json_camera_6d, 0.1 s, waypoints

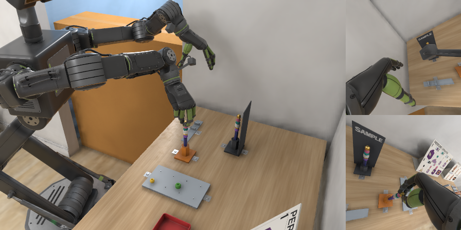R 43 20 1010, 1 83 55, 54 46 -70, 0, tips 6 42 122, 25 53 125, 5 57 125, -10 42 56, -22 42 51. L 89 -190 1127, 1 83 56, -99 -7 12, 96, tips 15 12 123, 21 -106 124, 4 -106 125, -13 -107 122, -28 -104 102. Base. Camera 1515, -1 -83 -56
{"right": {"position": [0.043, 0.020, 1.010], "rotation": [0.840, -0.309, 0.445, 0.542, 0.460, -0.704], "gripper": 0.000, "thumb": [0.006, 0.042, 0.122], "index": [0.025, 0.053, 0.125], "middle": [0.005, 0.057, 0.125], "ring": [-0.010, 0.042, 0.056], "little": [-0.022, 0.042, 0.051]}, "left": {"position": [0.089, -0.190, 1.127], "rotation": [-0.140, 0.552, -0.822, -0.990, -0.072, 0.120], "gripper": 0.096, "thumb": [0.015, 0.012, 0.123], "index": [0.021, -0.106, 0.124], "middle": [0.004, -0.106, 0.125], "ring": [-0.013, -0.107, 0.122], "little": [-0.028, -0.104, 0.102]}, "base": [0.000, 0.000, 0.000]}

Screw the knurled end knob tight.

{"right": {"position": [0.042, 0.021, 1.008], "rotation": [0.697, -0.404, 0.593, 0.717, 0.379, -0.585], "gripper": 0.000, "thumb": [0.017, 0.048, 0.121], "index": [0.023, 0.049, 0.123], "middle": [0.006, 0.052, 0.123], "ring": [-0.010, 0.041, 0.057], "little": [-0.021, 0.041, 0.051]}, "left": {"position": [0.089, -0.190, 1.127], "rotation": [-0.140, 0.552, -0.822, -0.990, -0.071, 0.120], "gripper": 0.096, "thumb": [0.015, 0.012, 0.123], "index": [0.021, -0.106, 0.124], "middle": [0.004, -0.106, 0.125], "ring": [-0.013, -0.107, 0.122], "little": [-0.028, -0.104, 0.102]}, "base": [0.000, 0.000, 0.000]}
